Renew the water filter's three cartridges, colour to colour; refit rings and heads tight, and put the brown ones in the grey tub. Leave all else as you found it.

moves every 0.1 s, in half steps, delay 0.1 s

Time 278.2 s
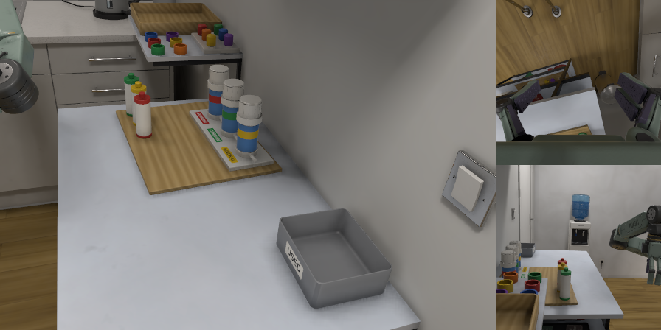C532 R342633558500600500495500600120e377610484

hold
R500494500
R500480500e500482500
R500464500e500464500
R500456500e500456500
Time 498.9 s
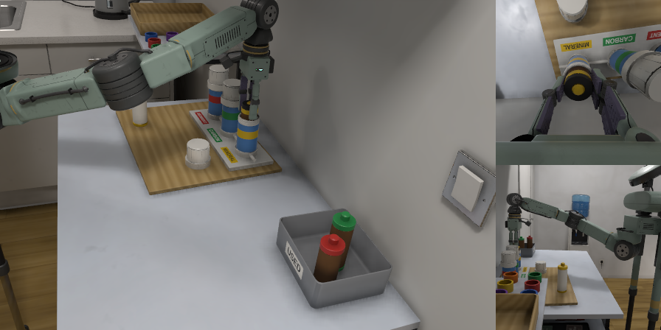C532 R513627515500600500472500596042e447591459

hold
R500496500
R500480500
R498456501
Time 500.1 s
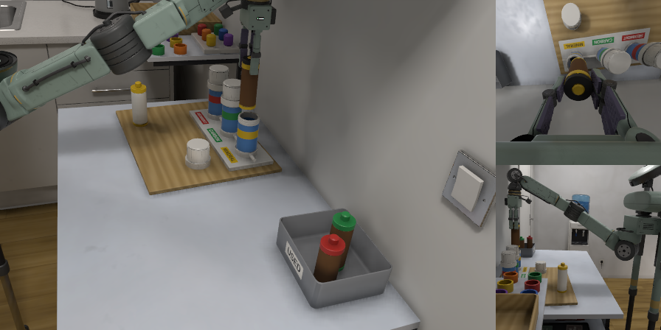C532 R510596519501600500472500596042e444577474

R490500517
hold
R500500500
hold
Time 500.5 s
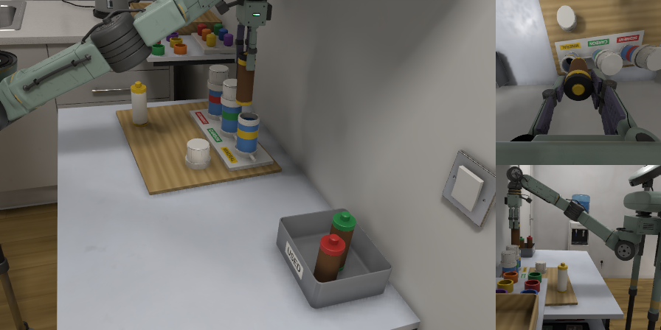C532 R509596521500600500472500596042e444577474

hold
B500498500
R500500500 B500494500
B500490500
B500486500
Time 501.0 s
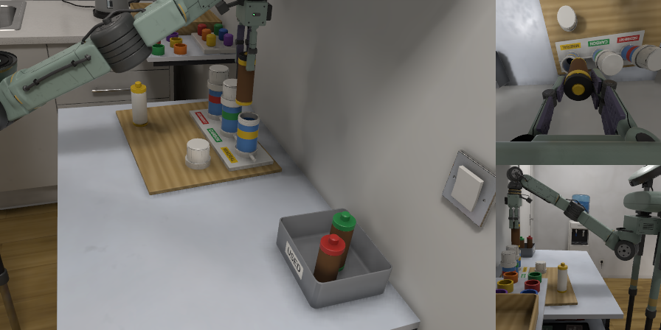C532 R509596520500600500471500596042e445577472

B500483499
B500479499
B501476499
B501472500
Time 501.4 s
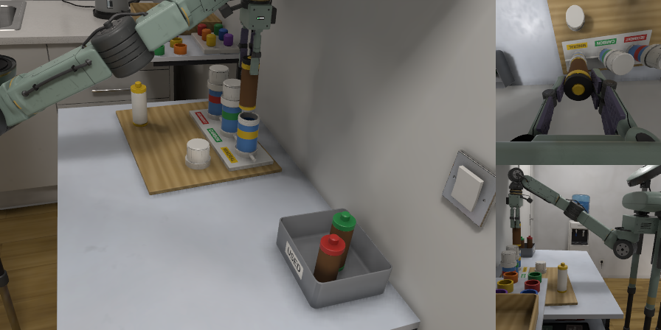C532 R512596512500600500472500596042e448577463

B500469500
B500466499
B500464499
B501462499
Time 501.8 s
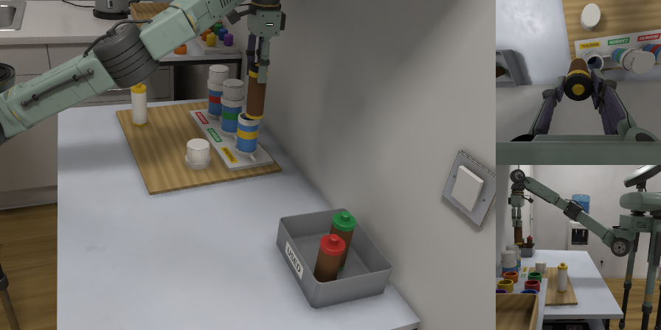C532 R518596496500600500472500596042e453577449

B501461499
B501459499
B500457499
B500456499
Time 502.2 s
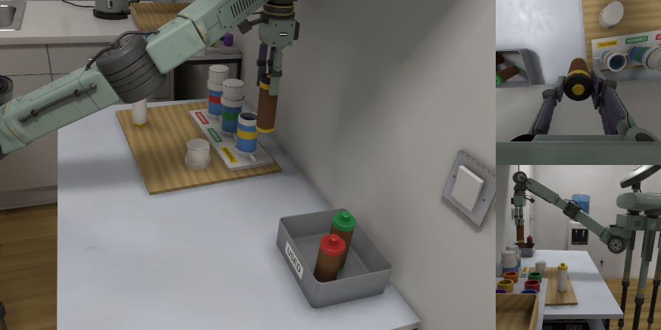C532 R524596479500600500472500596042e459577432

B500455499
B501455499
B501456499
B501456499
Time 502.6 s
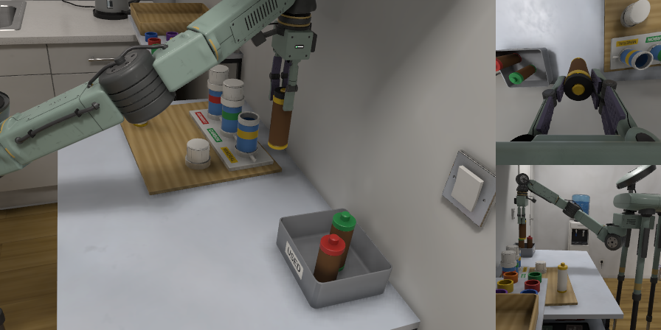C532 R530596463500600500472500596042e466577414

B500458499
B500459500
B501461500
B501462499
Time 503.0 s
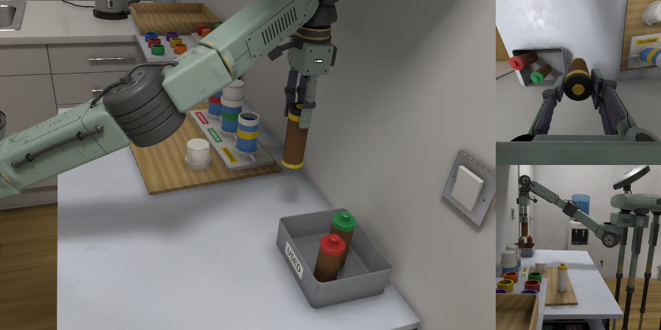C532 R536596445500600500473500596042e472577396

B500465499
B500468499
B500470499
B501472499
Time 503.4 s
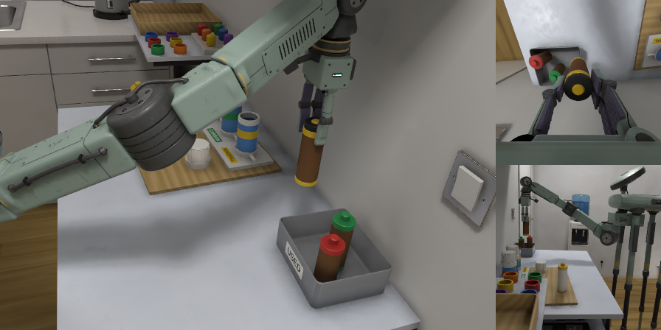C532 R542596430500600500473500596042e477577382

B501477500
B500480500
B500484500
B500487500
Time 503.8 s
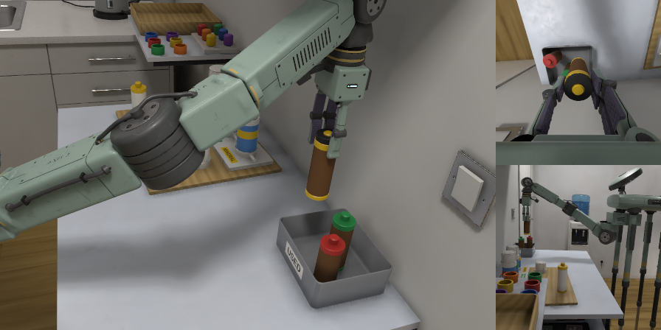C532 R545596420500600500473500596042e480577374

B500491500
B500496500
hold
hold
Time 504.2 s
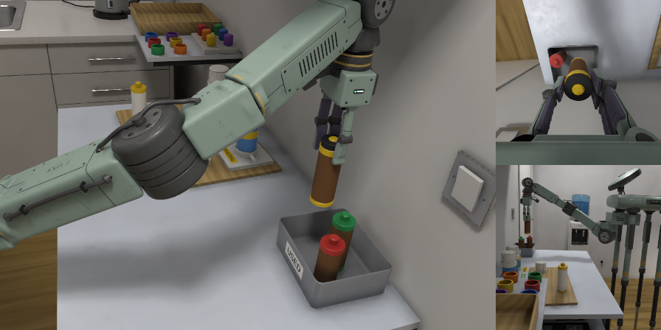C532 R546596417500600500473500596042e480577371

hold
hold
R493502514
R485506530
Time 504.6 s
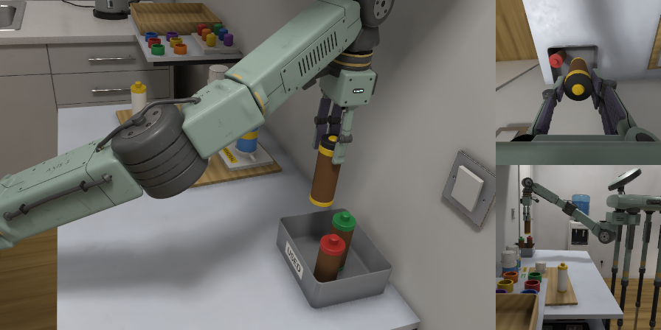C532 R546597419500600500473500596042e480577371

R481512537
R481516532501500502500
R488512518
R496506506
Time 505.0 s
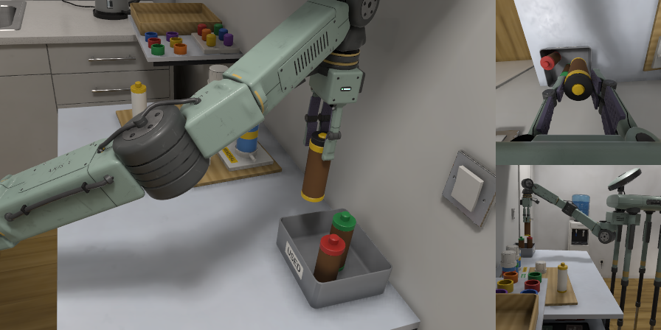C532 R542599425500600500473500596042e481578372

hold
R500500500
hold
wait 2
R503520501
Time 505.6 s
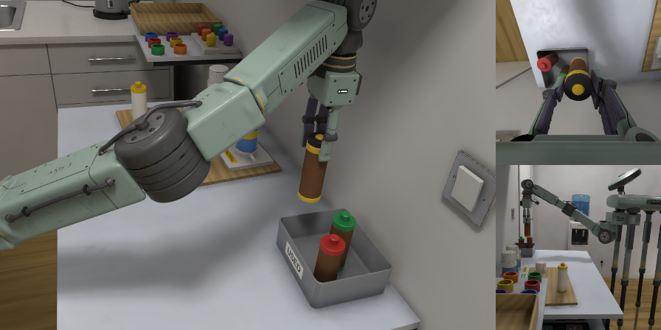C532 R542600425500600500473500596042e481578371

R504542500
R504558500500498500500
R500562500e504522470
R498566501
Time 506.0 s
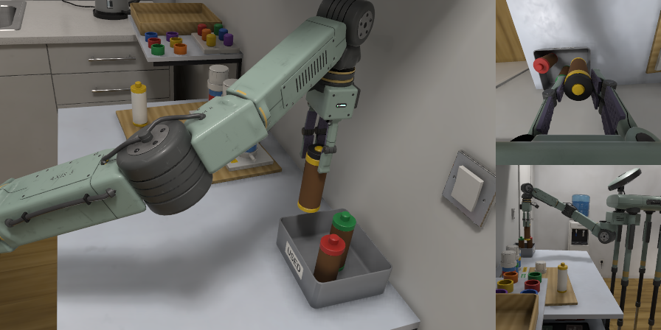C532 R543612426500600500472500596042e483583366

R500564500
R500564500
R500564500
R499566498
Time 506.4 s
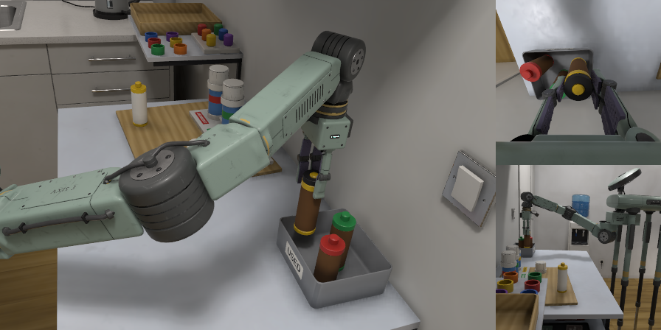C532 R543624426500600500472500596042e484589361

R499562498
R500544500
R500522500
R500510500
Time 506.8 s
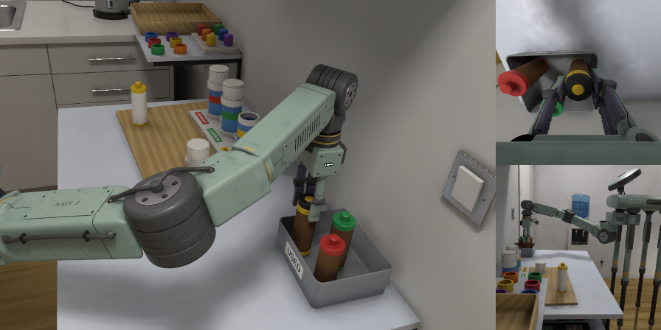C532 R543636426500600500472500596042e485594358

hold
hold
R500504500500500500519
hold
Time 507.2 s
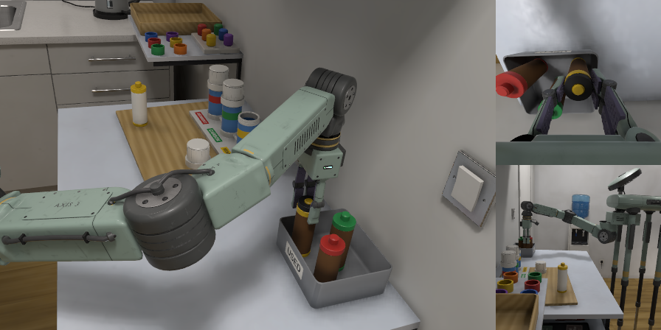C532 R542636426500600500472500596043e485594358

hold
hold
hold
hold
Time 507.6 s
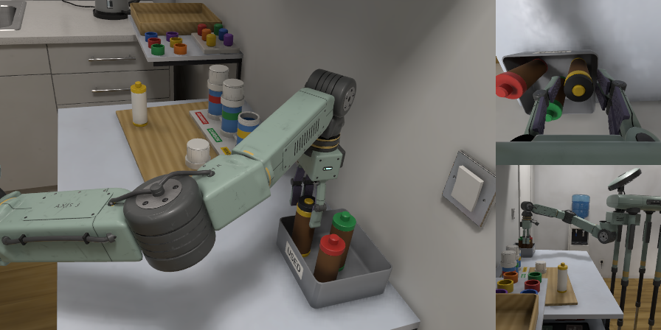C532 R542637426500600500472500596061e485594358

R502486499
R500466500
R500462500
R500478500
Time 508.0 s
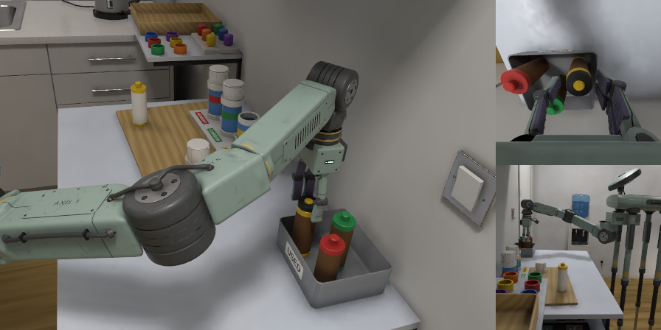C532 R543631425500600500472500596061e485592359

R500492500
hold
hold
hold
R500500500500500500470
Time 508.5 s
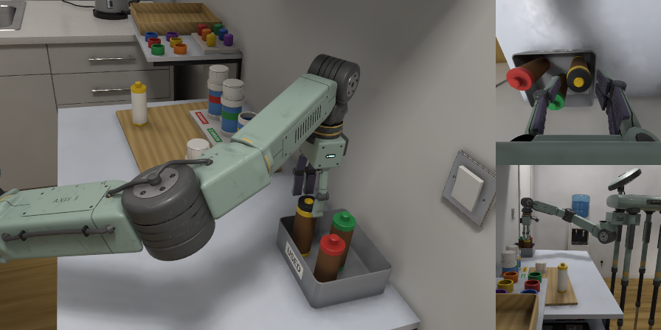C532 R543630425500600500472500596061e485591360

hold
hold
hold
hold
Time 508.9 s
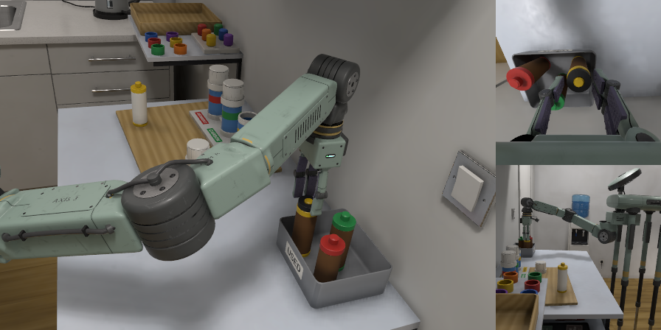C532 R543630425500600500472500596041e485591360

hold
hold
hold
R500496500
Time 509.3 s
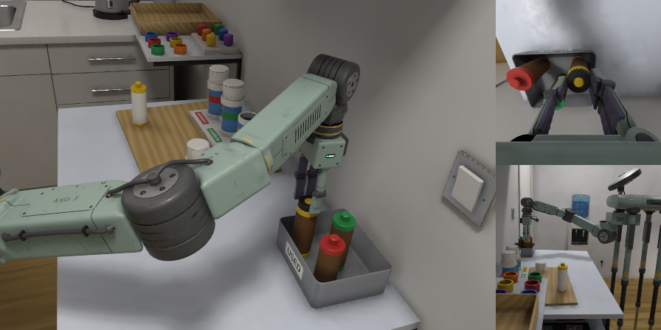C532 R543630425500600500472500596039e485591360

R500480500
R496464502
R483462505500502500500
R465468509
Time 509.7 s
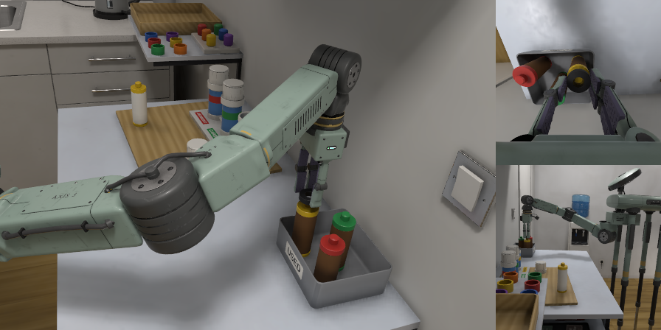C532 R540623426500600500473500596039e484588361

R439478515
R416484523
R405490528
R400494532
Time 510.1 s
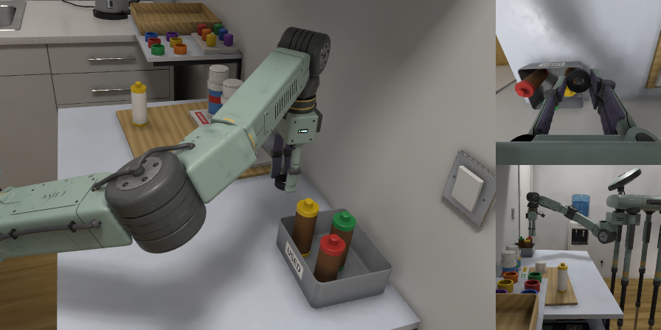C532 R525620430501600500473500596039e481585355

R400496532
R402498531e487480490
R401500534
R403500533
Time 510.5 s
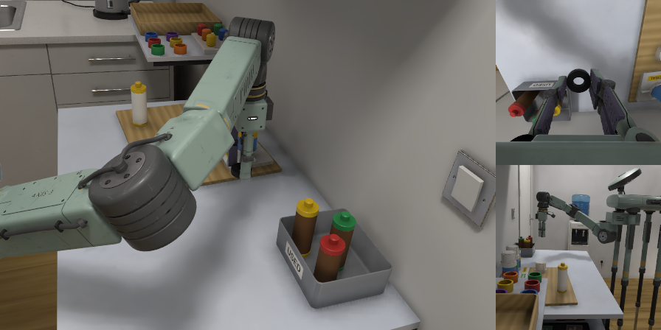C532 R503620437501600500473500596039e478581353

R405502532
R409502531e511510515
R428504524e516518517
R451506517
